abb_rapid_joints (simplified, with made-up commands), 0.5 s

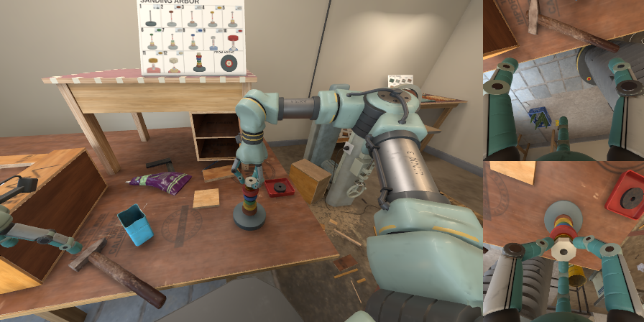R joints 119 45 -110 105 -103 104 -39, 472 -243 948, 0 0 -100, -46 -89 0, 36, tips 0 -26 146, 23 12 146, -22 13 146. L joints 110 56 -85 118 -117 130 -71, 398 269 986, 0 0 -100, 0 -100 0, 142, tips 0 82 147, 71 -41 147, -71 -41 147. Torso joints 244. Base. Head -25 33. Camera 106 -37 1300, 76 -35 -55, -42 -91 0
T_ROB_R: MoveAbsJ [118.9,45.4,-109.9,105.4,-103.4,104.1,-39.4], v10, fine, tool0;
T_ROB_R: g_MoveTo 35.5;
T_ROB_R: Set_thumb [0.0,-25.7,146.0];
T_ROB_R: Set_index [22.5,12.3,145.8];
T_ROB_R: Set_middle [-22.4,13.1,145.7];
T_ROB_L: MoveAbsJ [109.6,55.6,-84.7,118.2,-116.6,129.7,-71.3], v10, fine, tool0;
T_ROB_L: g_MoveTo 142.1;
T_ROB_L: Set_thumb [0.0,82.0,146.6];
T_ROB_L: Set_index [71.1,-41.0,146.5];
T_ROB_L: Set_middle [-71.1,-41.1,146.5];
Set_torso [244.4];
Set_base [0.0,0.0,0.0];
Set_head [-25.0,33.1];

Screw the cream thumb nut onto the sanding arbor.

T_ROB_R: MoveAbsJ [115.4,46.1,-105.1,105.3,-107.0,108.0,32.5], v40, fine, tool0;
T_ROB_R: g_MoveTo 20.1;
T_ROB_R: Set_thumb [0.0,-17.2,143.0];
T_ROB_R: Set_index [10.4,7.7,141.2];
T_ROB_R: Set_middle [-12.7,5.9,141.1];
T_ROB_L: MoveAbsJ [109.4,55.6,-84.7,118.3,-116.6,129.6,-71.1], v10, fine, tool0;
Set_torso [245.7];
